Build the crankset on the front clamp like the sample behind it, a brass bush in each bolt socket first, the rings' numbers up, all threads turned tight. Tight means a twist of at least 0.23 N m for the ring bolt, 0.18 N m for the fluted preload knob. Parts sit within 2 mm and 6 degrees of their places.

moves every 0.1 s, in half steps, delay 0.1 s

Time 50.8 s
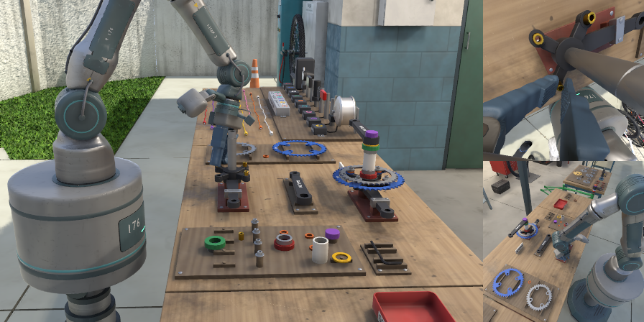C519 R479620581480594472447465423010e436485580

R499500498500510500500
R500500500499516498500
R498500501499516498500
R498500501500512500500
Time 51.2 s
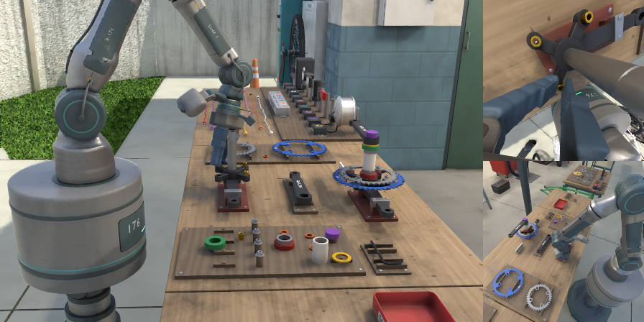C519 R480620581478594473442465426010e436485580

R496500502
hold
R496500500500496500500
R497500497500490500500
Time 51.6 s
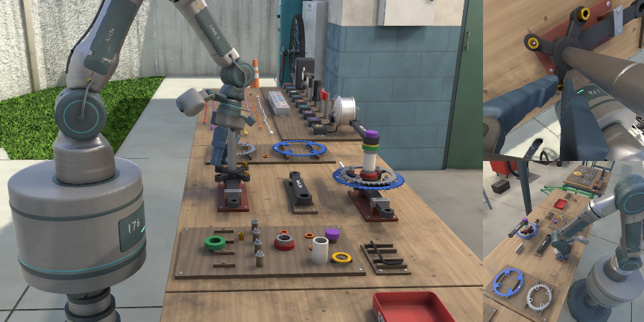C519 R480620582477594474438465430010e437485580

R497500497500490500500
hold
R497502497
R497504497
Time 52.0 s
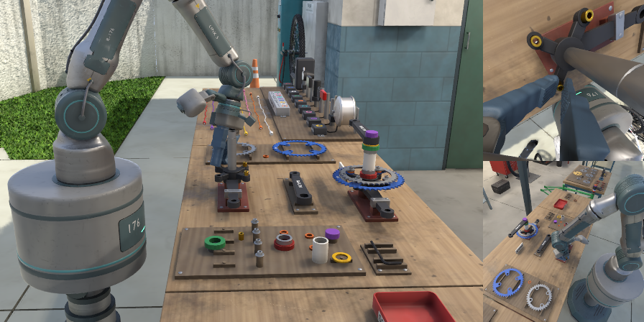C519 R480620582478594472442465426010e436485580

R497508497
R497510497
R497498499
hold
hold
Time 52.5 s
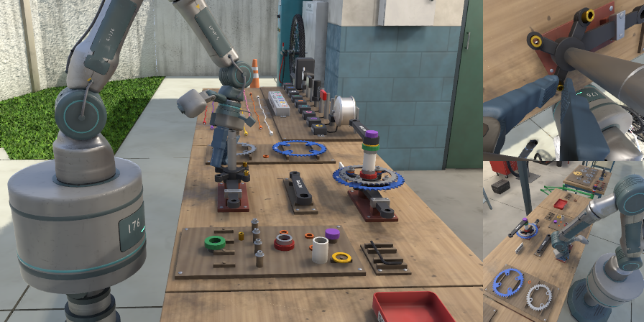C519 R480620582478594472442465426010e437485581

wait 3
R497496497502500499510
R497496497502500499507
R497496497500500500500
hold
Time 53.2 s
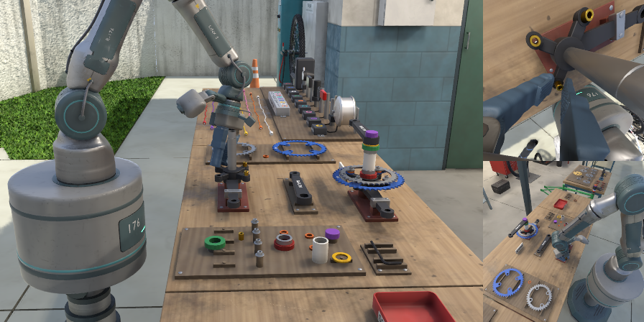C519 R479620581478594473442466426020e436485580

hold
R497496499
R497494497502500499500
R496486495505500496500
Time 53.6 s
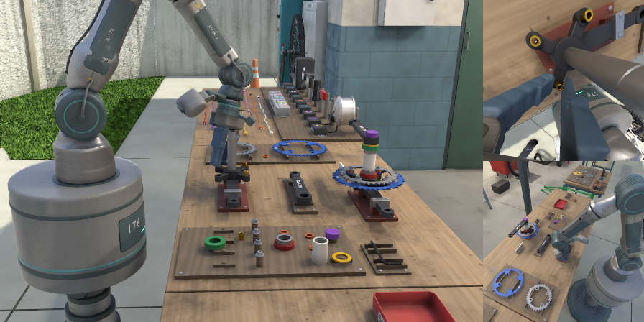C519 R479620581478594473442465426017e436485580

R496480495511500491500
R497476499519500483500
R501480502525500481500
R506486508526500480500
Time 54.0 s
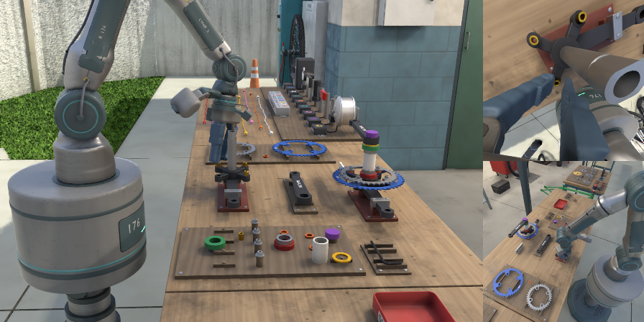C519 R479617581484597480440475424017e429482576

R510492513525500481500
R511498515520500485500
R507502512513500490500
R505504507
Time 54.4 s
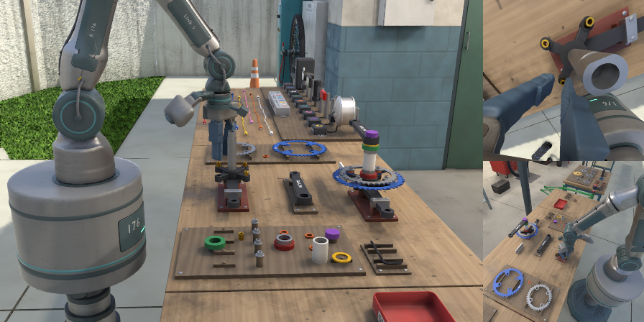C519 R481616584498600498438498421017e422479572

R499506503
R497506499
R497508497
R497510497
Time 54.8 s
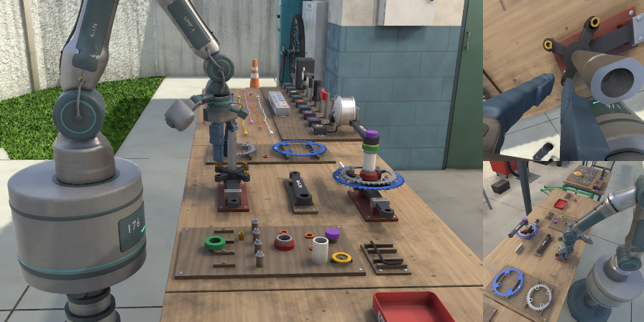C519 R482617584500600500438500421017e422479572

R496514500
R496520500
R496526500
R496532500
